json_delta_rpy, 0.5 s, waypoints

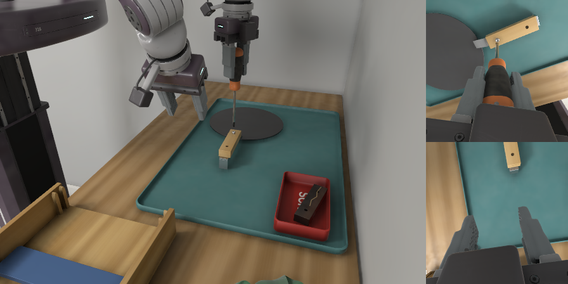R 493 -128 205, -1 48 -88, 100 0 -1, 52. L 534 82 222, 0 0 -100, -54 -84 0, 30. Base. Camera 713 -659 456, -26 83 -49, 95 30 0

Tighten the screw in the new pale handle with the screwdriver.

{"right": {"position": {"x": 0.5, "y": 0.2, "z": -0.3}}, "left": {"position": {"x": 0.7, "y": -2.8, "z": -0.1}, "rotation": {"roll": 0.0, "pitch": 0.2, "yaw": 63.9}, "grip": 0.22}, "base": {"forward": 0.3, "left": -0.2, "turn_left": 0.0}}
